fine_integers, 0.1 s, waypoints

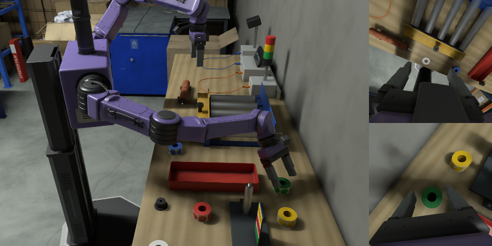R 678 -510 903, 29 -54 -79, -88 -47 0, 76. L 489 3 1151, 0 0 -100, 0 -100 0, 94. Base. Camera 180 -1274 1649, 17 83 -53, 98 -20 0
67800,-51003,90310,23038,-13915,7936,7600,48917,346,115104,-31413,-1,-7,9400,0,0,0

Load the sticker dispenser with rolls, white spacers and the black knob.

67943,-50960,87482,22966,-14023,7881,7600,48937,339,115098,-31414,-1,-6,9400,21,0,4
